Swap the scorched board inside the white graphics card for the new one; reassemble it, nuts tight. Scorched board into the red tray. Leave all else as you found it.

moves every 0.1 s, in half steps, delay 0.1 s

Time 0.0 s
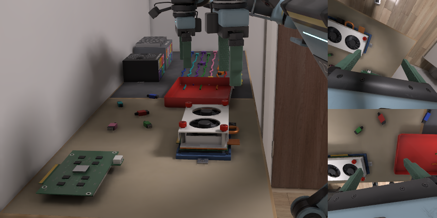C518 R514564547500600500496500600110e543521618 L530551450499600500505500400110e590493403

hold
B500503498
B499510494
B498518488
B498524484
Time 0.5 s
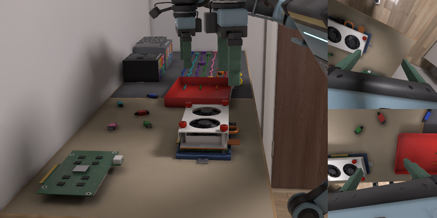C518 R514564546500600499497501600110e544521617 L530551449499600500503500400110e590493401

B498526483
B499524484
B499518488
B499509494
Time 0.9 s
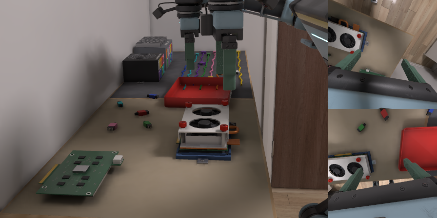C518 R516563541500600500502500600110e549521611 L527551443499600500498500400110e585493393

hold
hold
hold
hold
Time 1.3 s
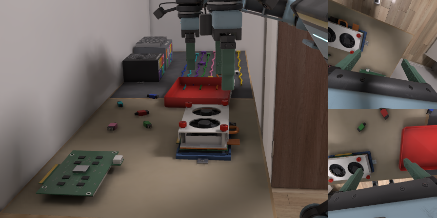C518 R517564541500600500503500600110e550521610 L527551443499600500498500400110e584493392

hold
hold
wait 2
L499500496
L501498492
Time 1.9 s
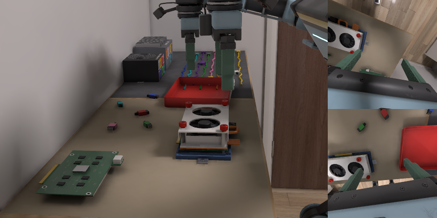C518 R517564541500600500503500600110e550521609 L527551443499600500498500400110e584493392

L502496486500500502500
L501494478498502502500e517500489
L502494469498502502500e521498489
L505494463500502502500e526502484
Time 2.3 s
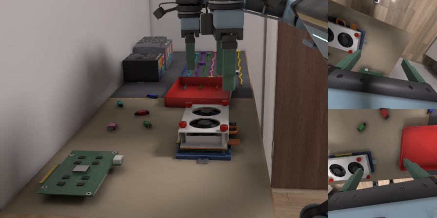C518 R517564541500600500503500600110e550521609 L527550440498600500497500400110e586494390

L506492457500504502500e531506479
L507492452501504504500e533508479
L509494448501504504500e537510476
L512496446501506504500e539514476
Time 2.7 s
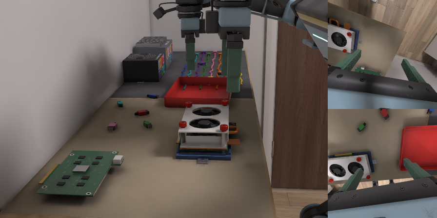C518 R517564541500600500503500600110e550521609 L528549431496600500495500400110e592495386

L516496443500508502500e541518474
L518500441502508502500e543522474
L520504443505510503500e545526473
L522508444505512503500e542534472
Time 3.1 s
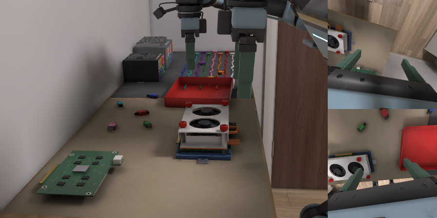C518 R517563541500600500503500600110e550521609 L531549419494600502489501401110e601499380

L523514448504514501500e538540472
L521520452506518501500e535544475
L520524459508520503500e533546477
L519528467508522503500e529556476
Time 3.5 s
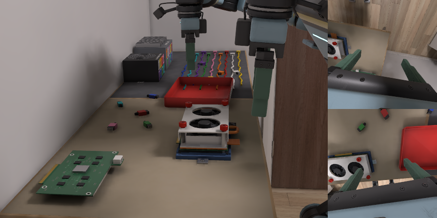C518 R517564541500600500503500600110e550521610 L536552406492599509475507403110e612511372

L517534477510526503500e519560479
L512538484510530503500e514562482
L509540493510532503500e506562485
L505540503511536504500
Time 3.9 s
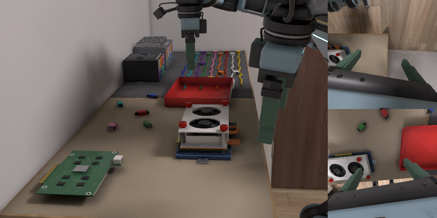C518 R517564541500600500503500600110e550521610 L539559402493598517458513410110e615521369

L500540514509540505500e491564491
L496540525509542507500e479558495
L490538532509544507500e472558500
L485532539507548507500e460558502
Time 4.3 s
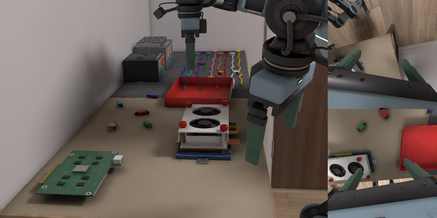C518 R517564541500600500503500600110e550521610 L539568406495596527432516428110e613535367

L482528545505550509500e456548506
L481522551506552511500e451542511
L480518555503552510500e445534514
L480512557499552510500e444524516
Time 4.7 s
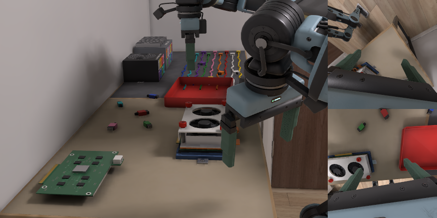C518 R517564541500600500503500600110e550521609 L536574416500595532409513460110e603546369

L478506558498552512500e444520518
L480502557498552512500e441514523
L482500557496552511500e439502525
L483496553494550511500e445498524
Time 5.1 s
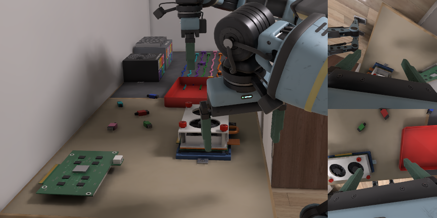C518 R517563541500600500503500600110e550521609 L531575430505596529400504504110e587550374

L485492551494546511500e447492526
L485492547492544511500e447486528
L486490542489544510500e453482525
L489490538489540510500e459480524
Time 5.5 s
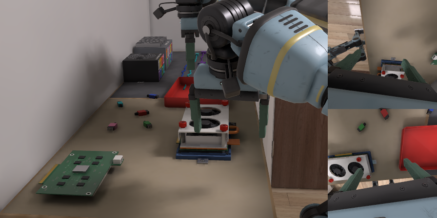C518 R517564541500600500503500600110e550521609 L528574440506597522407498535110e578549379

L491488534489536510500e463480524
L492488531489534508500e463478526
L494488527489530506500e469474523
L493490521491526505500e475480520
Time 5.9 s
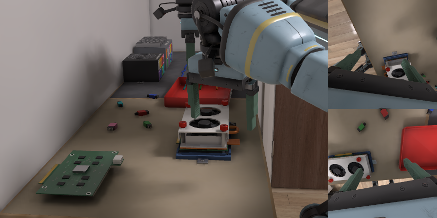C518 R517564541500600500503500600110e550521609 L526571449504599510423497564110e568543386

L494490517491522505500e482482515
L496492513491518505500e484482514
L497492510493514505500e488482512
L497496508496512503500e489492510
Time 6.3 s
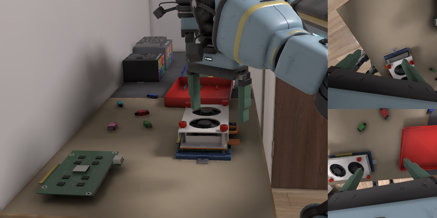C518 R517563540500600500503500600110e550520609 L525569452501600503433499574110e565540388

L497496507498508500500e493490507
L500498502498504500500e497492505
Le500500500
L500502500
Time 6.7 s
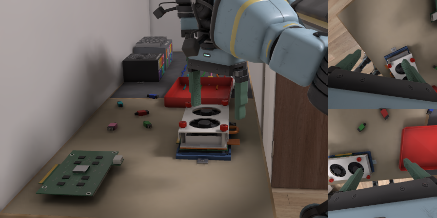C518 R517563541500600500503500600110e550521609 L524568453500600500438500579110e563538390

hold
hold
R499502492500546500460 L503502506500516500460e502482500
R498506484500592500460 L504502514500532500460e502470500
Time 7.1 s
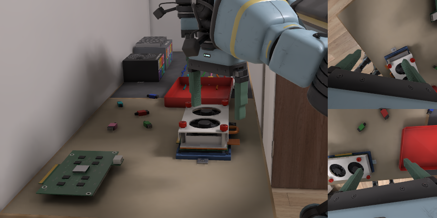C518 R517564540500600500507500600110e550520609 L524568453500600500439500580110e563537390

R497508480500608500460 L504502516500538500460e500476500
R499508480500608500500 L507506517502538500460e497490505
R499508476498608500500 L507504521502538500460
R496508472498608502500 L507504521500538500470
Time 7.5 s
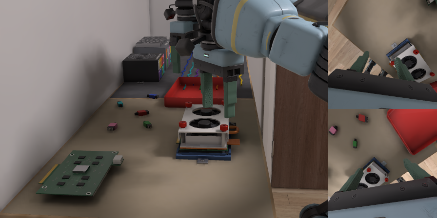C518 R516565536500600500577500564101e549518605 L526569457500600500465500594055e562533391

R496514470500610500460 L507508523500538500500
R495510466500608500460e496484472 L508506525500536502500
R497512466500608500467e495484468 L508506525500538500500
R497512468500610500500e496488470 L508506525500538500500
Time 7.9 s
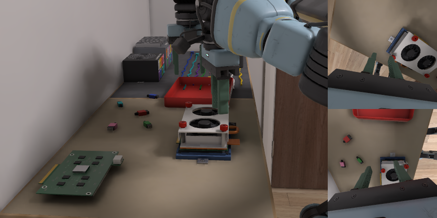C518 R515568530500600500600500497052e548516600 L527570461500600500489500599033e560534393

R495512468498608500500e496488470 L507508523502536500500
R496510470498608500500e498486474 L507510521502538500500
R498514474500610500500e498488472 L507512519500538500500
R497516476500608500500e498490474 L507512517500536500500
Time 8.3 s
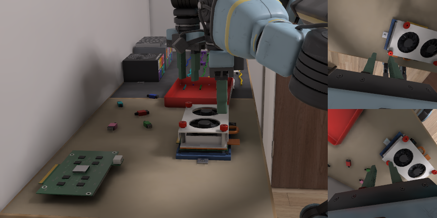C518 R515571522500600499556499417033e547513592 L529572467500600500522500597033e557536397

R497514480500608500500e501488480 L504512514500538500500
R497516482500608500500e501488480 L504512512500538500500
R498518486500610500500e501488480 L503514510502538500500
R499516490500610500500 L501514508502538500500
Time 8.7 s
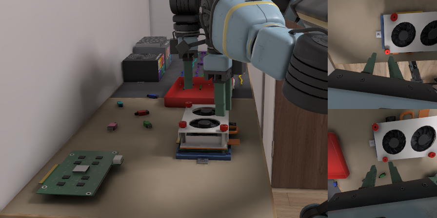C518 R514574518500600500488500401033e547511588 L530575470500600499546500589033e555537398

R499514494500608500500 L501512506500536500500
R501514494500608500500 L503512504500536500500
R499514496500608500500 L502512502500538500500e500502500
R500510498500602500500 L500510500500536502500e502500498
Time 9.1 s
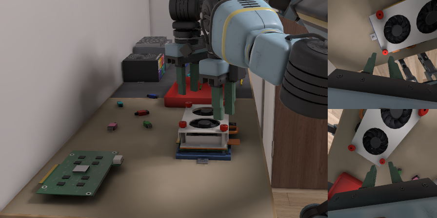C518 R514578516500600500413500451033e548507585 L531578471500600500572500569033e555539399

R500506500500564500500 L498504500500522502500
hold
L500500500
hold
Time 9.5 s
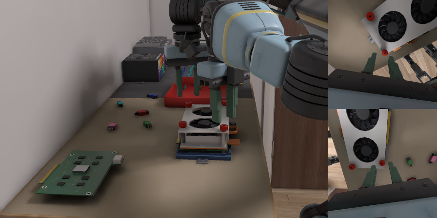C518 R514579516500600500401500487033e549506584 L531579471499600500581501559033e555539399

R500502500 L500502500
R502514502 L501512508
R502526502 L504524514
R500530500 L504528512
R500526500 L501528504
